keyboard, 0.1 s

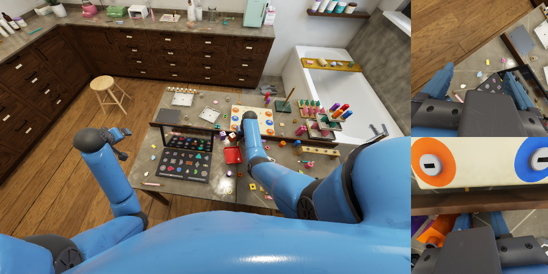R 237 847 520, 0 100 0, 100 0 -2, 36. L -383 558 342, -21 83 52, 81 -15 56, 94. Base. Camera 864, 0 84 54, 100 0 0

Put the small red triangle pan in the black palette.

R> x17
